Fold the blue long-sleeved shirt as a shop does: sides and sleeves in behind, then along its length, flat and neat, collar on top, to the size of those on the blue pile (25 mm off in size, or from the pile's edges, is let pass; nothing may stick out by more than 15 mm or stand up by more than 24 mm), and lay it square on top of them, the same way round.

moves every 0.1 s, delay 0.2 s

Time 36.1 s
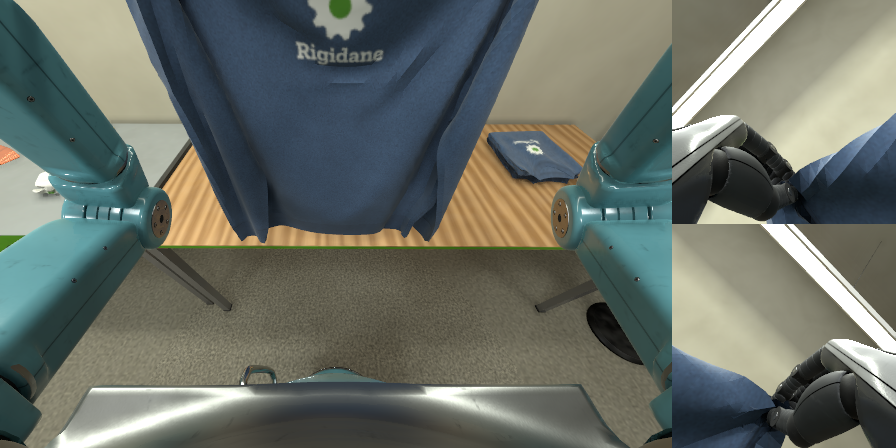C552 R558488350500537593501407537000t515543622i520557625m503557624e592557302 L451489351500537593500593463000t512456622i520445625m504444625e426561305 E500552

hold
hold
hold
hold
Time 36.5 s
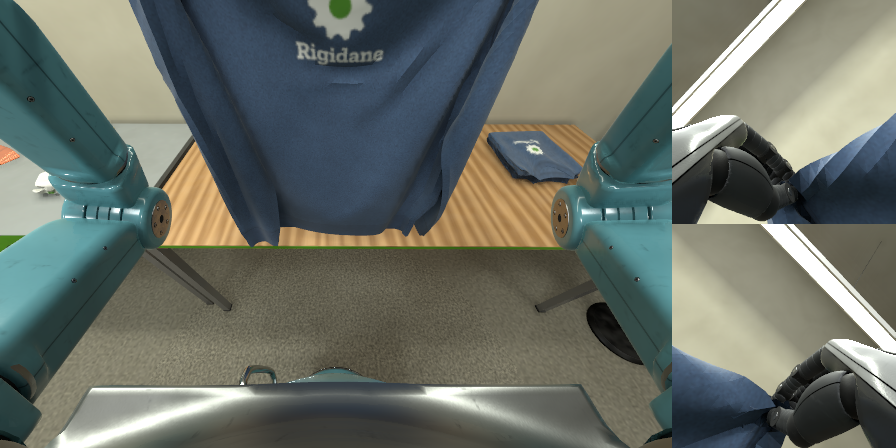C552 R558488350500537593501407537000t515543622i520557625m503557624e592557302 L451489351500537593500593463000t512456622i520445625m504444625e426561305 E500552

hold
hold
hold
hold
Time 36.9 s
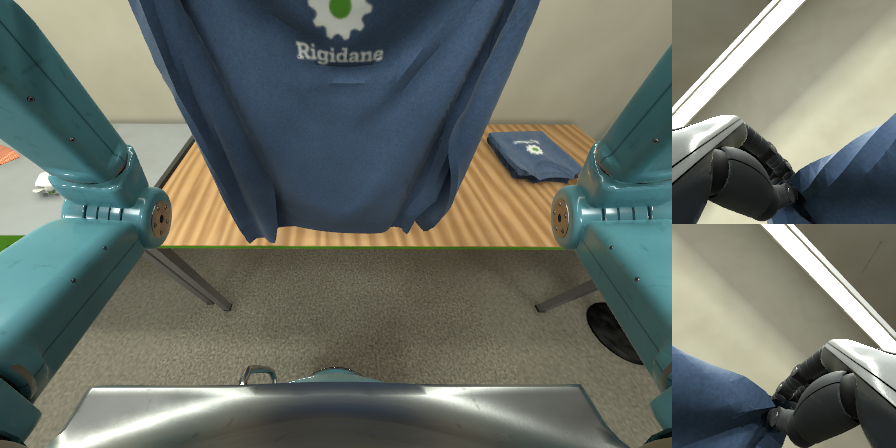C552 R558488350500537593501407537000t515543622i520557625m503557624e592557302 L451489351500537593500593463000t512456622i520445625m504444625e426561305 E500552

hold
hold
hold
hold
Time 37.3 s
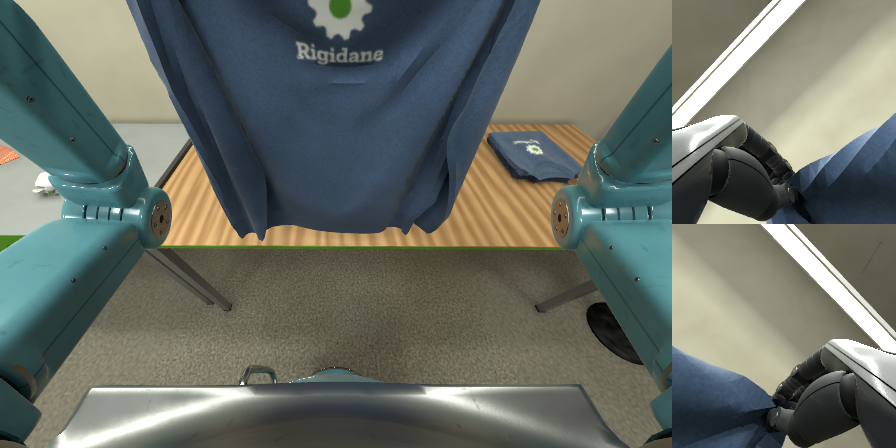C552 R558488350500537593501407537000t515543622i520557625m503557624e592557302 L451489351500537593500593463000t512456622i520445625m504444625e426561305 E500552

hold
hold
hold
hold
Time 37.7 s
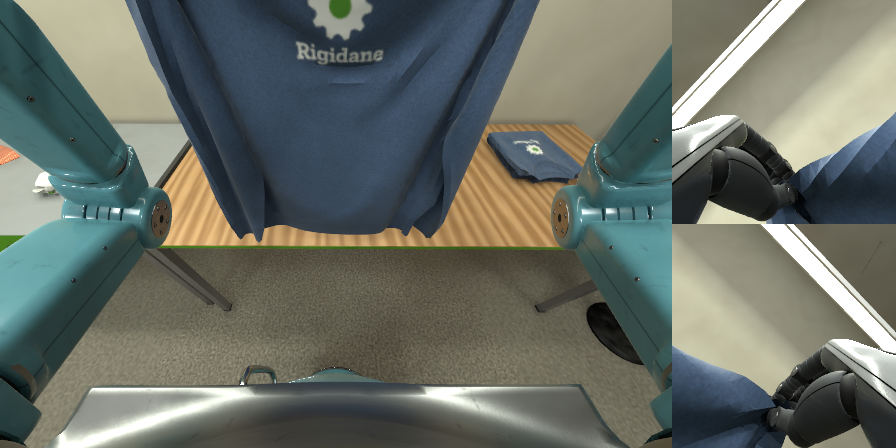C552 R558488350500537593501407537000t515543622i520557625m503557624e592557302 L451489351500537593500593463000t512456622i520445625m504444625e426561305 E500552

hold
hold
hold
hold
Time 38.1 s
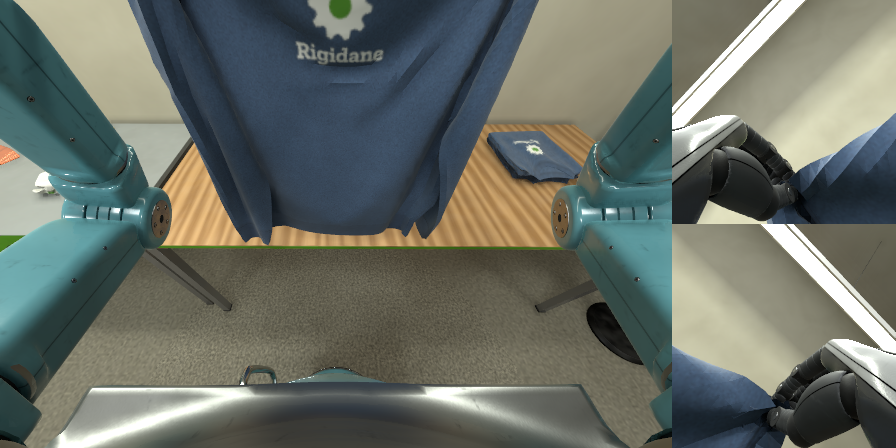C552 R558488350500537593501407537000t515543622i520557625m503557624e592557302 L451489351500537593500593463000t512456622i520445625m504444625e426561305 E500552

hold
hold
hold
hold
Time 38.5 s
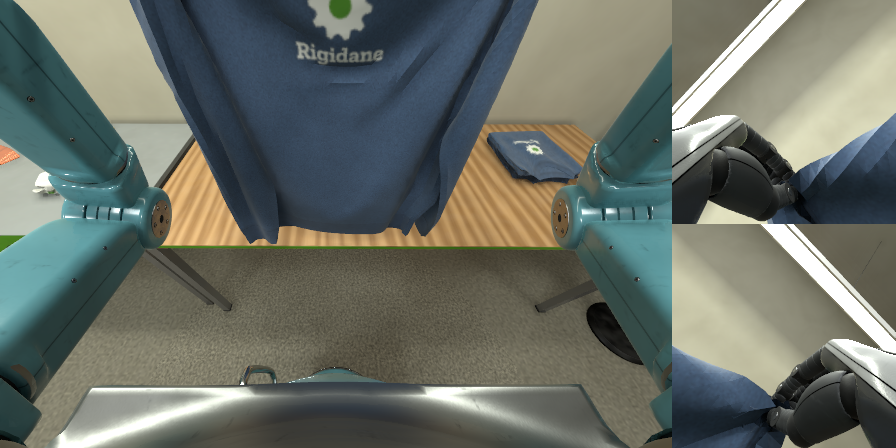C552 R558488350500537593501407537000t515543622i520557625m503557624e592557302 L451489351500537593500593463000t512456622i520445625m504444625e426561305 E500552

hold
hold
hold
hold
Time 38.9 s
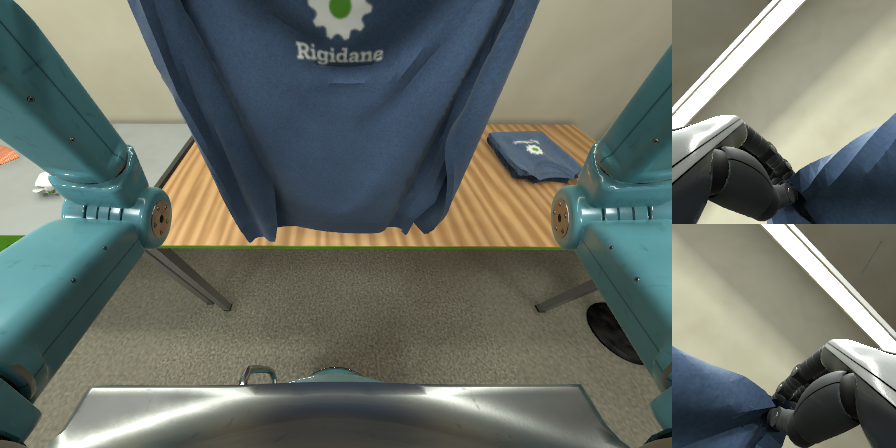C552 R558488350500537593501407537000t515543622i520557625m503557624e592557302 L451489351500537593500593463000t512456622i520445625m504444625e426561305 E500552

hold
hold
hold
hold
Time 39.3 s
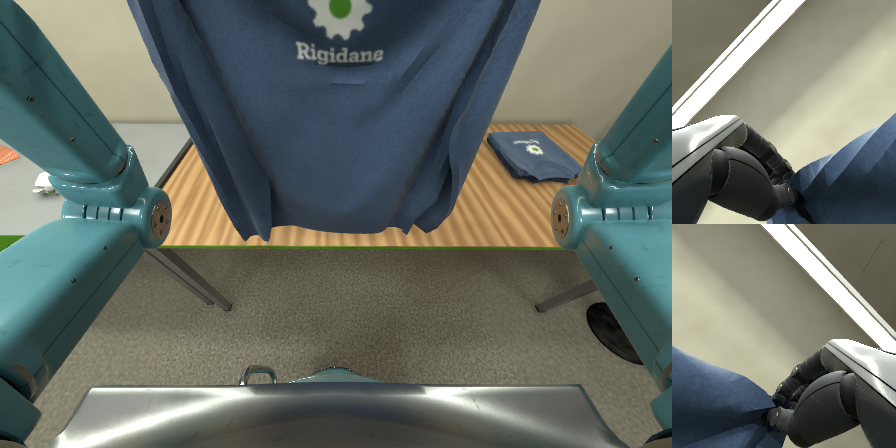C552 R558488350500537593501407537000t515543622i520557625m503557624e592557302 L451489351500537593500593463000t512456622i520445625m504444625e426561305 E500552

hold
hold
hold
hold
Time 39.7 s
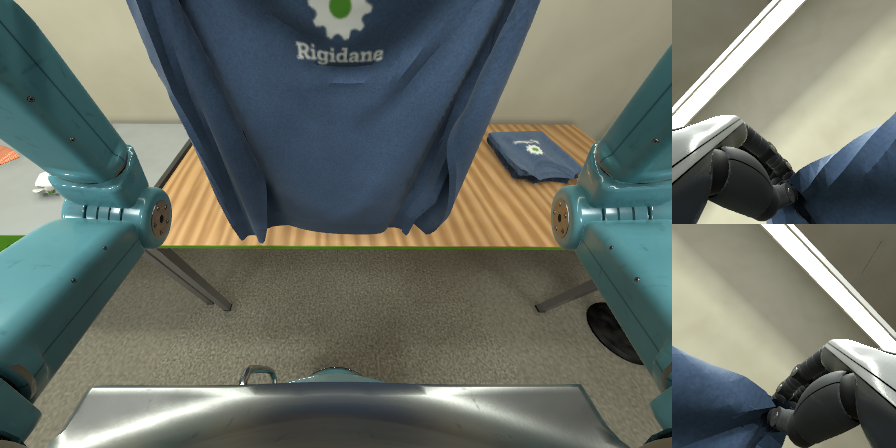C552 R558488350500537593501407537000t515543622i520557625m503557624e592557302 L451489351500537593500593463000t512456622i520445625m504444625e426561305 E500552

hold
hold
hold
hold
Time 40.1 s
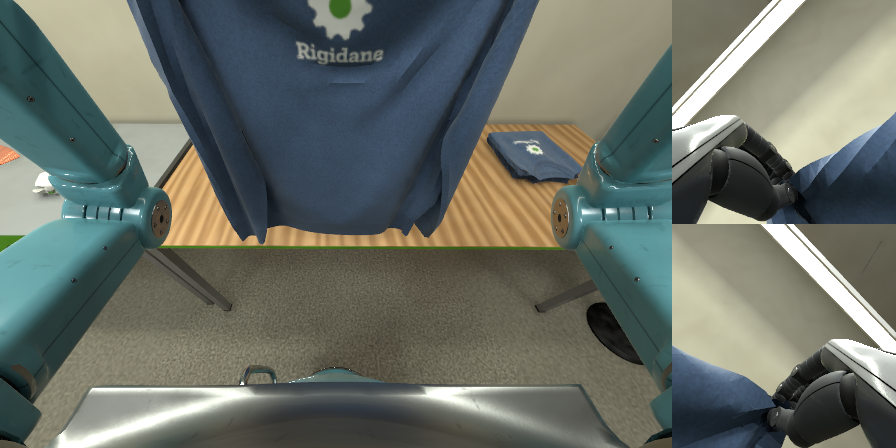C552 R558488350500537593501407537000t515543622i520557625m503557624e592557302 L451489351500537593500593463000t512456622i520445625m504444625e426561305 E500552

hold
hold
hold
hold
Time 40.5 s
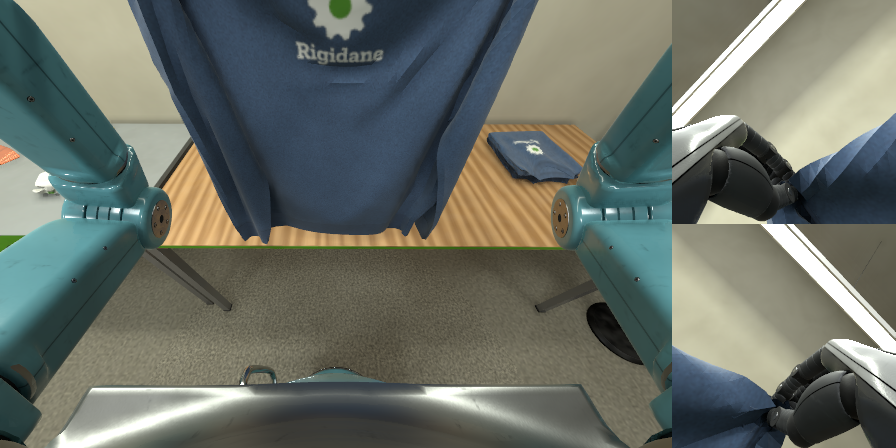C552 R558488350500537593501407537000t515543622i520557625m503557624e592557302 L451489351500537593500593463000t512456622i520445625m504444625e426561305 E500552

hold
hold
hold
hold
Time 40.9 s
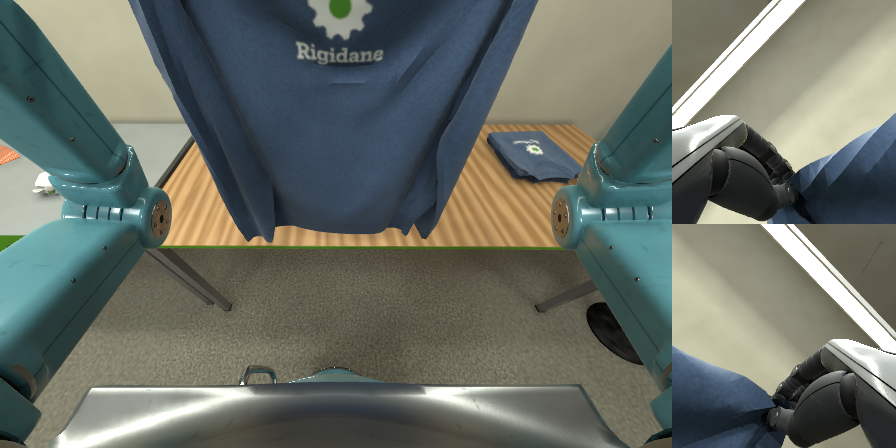C552 R558488350500537593501407537000t515543622i520557625m503557624e592557302 L451489351500537593500593463000t512456622i520445625m504444625e426561305 E500552

hold
hold
hold
hold
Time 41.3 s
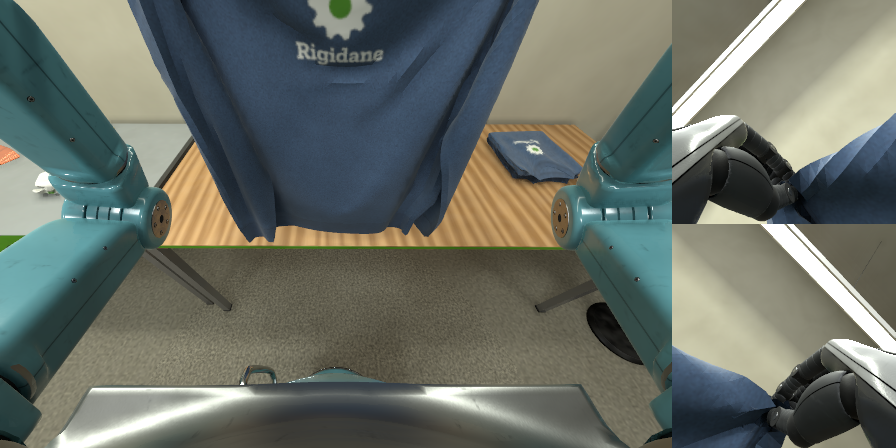C552 R558488350500537593501407537000t515543622i520557625m503557624e592557302 L451489351500537593500593463000t512456622i520445625m504444625e426561305 E500552

hold
hold
hold
hold
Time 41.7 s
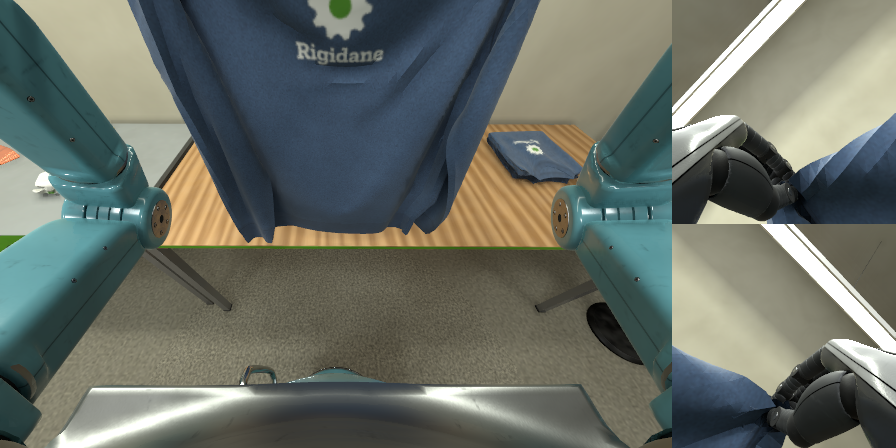C552 R558488350500537593501407537000t515543622i520557625m503557624e592557302 L451489351500537593500593463000t512456622i520445625m504444625e426561305 E500552

hold
hold
hold
hold
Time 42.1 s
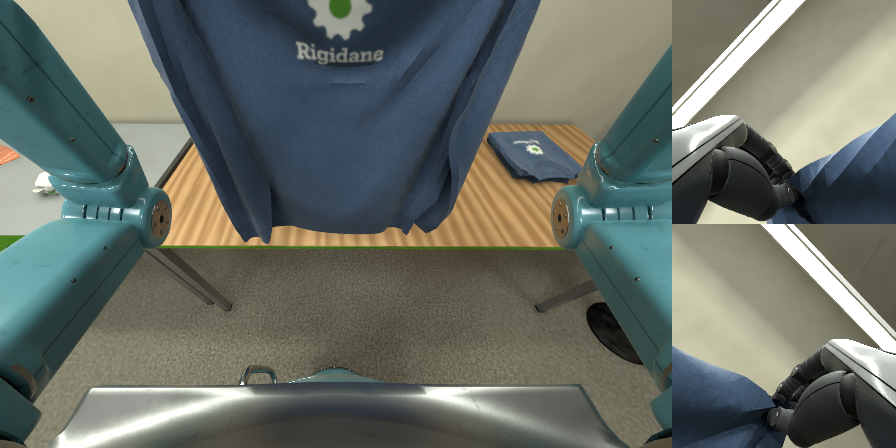C552 R558488350500537593501407537000t515543622i520557625m503557624e592557302 L451489351500537593500593463000t512456622i520445625m504444625e426561305 E500552

hold
hold
hold
hold
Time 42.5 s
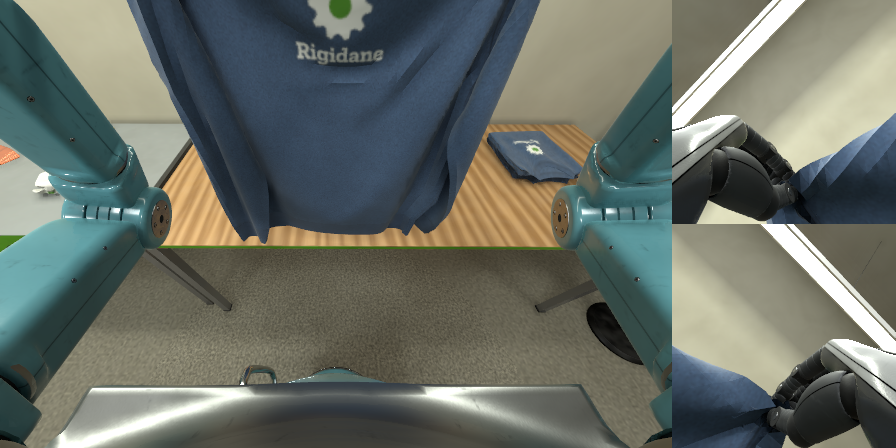C552 R558488350500537593501407537000t515543622i520557625m503557624e592557302 L451489351500537593500593463000t512456622i520445625m504444625e426561305 E500552

hold
hold
hold
hold
